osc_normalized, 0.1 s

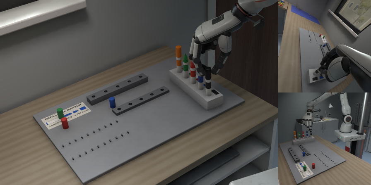R 558 56 152, 2 6 -100, 42 91 6, 12, tips 22 50 176, 35 86 178, 9 81 177, -14 61 80, -31 59 73. Base. Camera -476 557 858, 80 -20 -56, -30 -95 -9

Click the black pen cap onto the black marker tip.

[0.000, 0.002, 0.014, 0.000, 0.000, 0.000, 0.64, -0.004, -0.018, 0.000, 0.000, 0.017, 0.000, 0.000, 0.029, 0.000, 0.001, -0.004, 0.008, -0.002, 0.000, 0.012, 0.000, 0.000, 0.000]
